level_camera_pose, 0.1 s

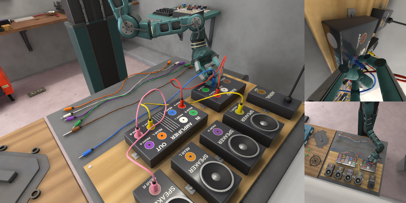R 205 374 582, 22 54 -81, 1 -83 -55, 25, tips 0 30 105, 14 8 152, -14 8 152. Base. Camera 436, -5 61 79, 100 8 0
R551593395522554419501417445025t500500500i500500500m500500500 B500500500

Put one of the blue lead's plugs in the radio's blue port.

R551593396522554419501417445025t500500502
